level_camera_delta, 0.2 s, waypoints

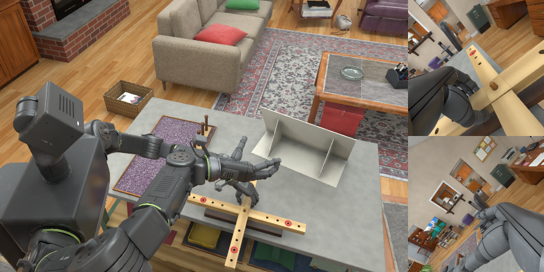R 132 563 554, 67 1 74, 74 15 -66, 81, tips 13 -10 103, 18 89 104, 3 90 105, -11 90 102, -24 88 86. L 160 1081 765, 8 99 -12, -94 11 31, 31, tips 13 -18 104, 17 -61 105, 3 -61 105, -10 -62 103, -23 -58 92. Base. Camera 1165, -1 68 73, 100 1 0

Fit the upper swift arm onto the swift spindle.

R500500500500500500500 L502501499500502500485t502476493i499513497m500507499r500503500l500500500 B500500500
